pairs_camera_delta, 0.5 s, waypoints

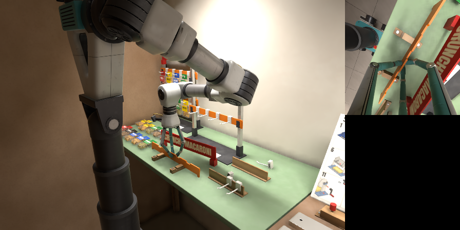R 2 182 1141, 6 94 32, 80 -24 55, 8, tips 0 -7 199, 10 8 200, -10 8 200. Base. Camera 572, -6 -95 -32

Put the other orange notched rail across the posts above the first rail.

position x=-1 y=-33 z=-10 grip=-8 thumb thumb_x=+0 thumb_y=+6 thumb_z=-2 index index_x=-2 index_y=-10 index_z=-1 middle middle_x=+2 middle_y=-10 middle_z=-2
